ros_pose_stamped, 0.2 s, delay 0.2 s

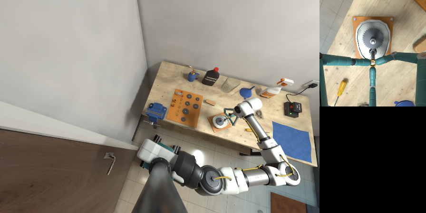R 535 -352 105, 0 -1 -100, 96 26 0, 12, tips 0 -11 166, 11 6 167, -11 6 167. Base. Camera 26 15 1096, 32 17 -93, 46 -89 -1
pose: {position: {x: 0.5351, y: -0.3522, z: 0.1046}, orientation: {x: 0.607, y: 0.795, z: -0.004, w: 0.001}}
gripper: {position: 0.0116}
thumb: {thumb_x: 0.0000, thumb_y: -0.0109, thumb_z: 0.1660}
index: {index_x: 0.0111, index_y: 0.0062, index_z: 0.1670}
middle: {middle_x: -0.0114, middle_y: 0.0064, middle_z: 0.1669}
base: {forward: 0.0000, left: 0.0000, turn_left: 0.000}

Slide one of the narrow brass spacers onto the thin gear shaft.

pose: {position: {x: 0.5361, y: -0.3526, z: 0.0966}, orientation: {x: 0.607, y: 0.795, z: -0.004, w: 0.002}}
gripper: {position: 0.0000}
thumb: {thumb_x: 0.0000, thumb_y: -0.0066, thumb_z: 0.1637}
index: {index_x: 0.0069, index_y: 0.0031, index_z: 0.1648}
middle: {middle_x: -0.0066, middle_y: 0.0033, middle_z: 0.1638}
base: {forward: 0.0001, left: 0.0000, turn_left: 0.000}
